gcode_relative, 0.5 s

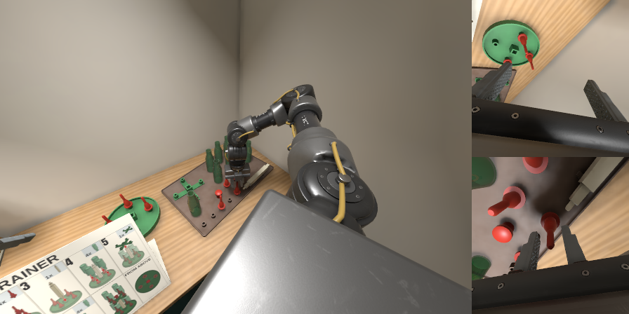R 382 -482 89, 0 0 -100, -74 -68 0, 34. L 674 103 315, 44 -37 -82, 90 17 40, 110. Base. Head -55 41. Camera 98 -69 707, 43 -61 -66, -82 -58 0

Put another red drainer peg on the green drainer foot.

T1 G91 G1 X0.3 Y-0.1 Z-0.4 A0.0 B0.0 C0.0 S0.0
